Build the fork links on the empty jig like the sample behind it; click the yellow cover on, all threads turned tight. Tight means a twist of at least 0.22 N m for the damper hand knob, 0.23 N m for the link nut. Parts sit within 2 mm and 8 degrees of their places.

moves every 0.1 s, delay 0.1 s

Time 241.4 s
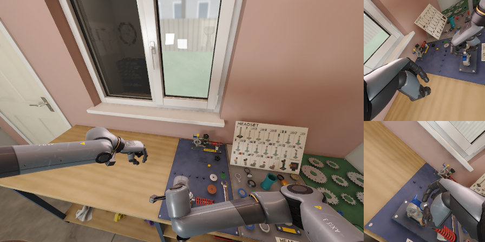C536 R497660319499600500517500599002t510533607i525559610m506545564r486542556e583601283 L450630342500600501421501438003t517468623i525440625m506456575r487460566e379545264

R504501498500512500500
R501500499500498500500
R501500499500493500500t516521487
hold
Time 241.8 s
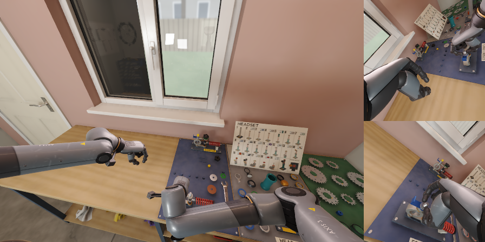C536 R497660319500600500526500597003t510533608i525559610m506545564r486542556e581603283 L450630342500600501421501438003t517468623i525440625m506456575r487460566e379545264

hold
hold
Rt510516492i499485490
Rt504505498i500495497 L500499499
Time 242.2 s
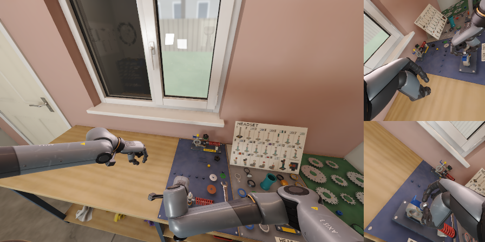C536 R497660319499600500522500597003t511533608i525559610m506545564r486542556e581602283 L450630342500600501421501438003t517468623i525440625m506456575r487460566e379545264

Rt500499500i500501500 L501499500
Rt500498500
Rt500497500i500502500
Rt500496500i500503500
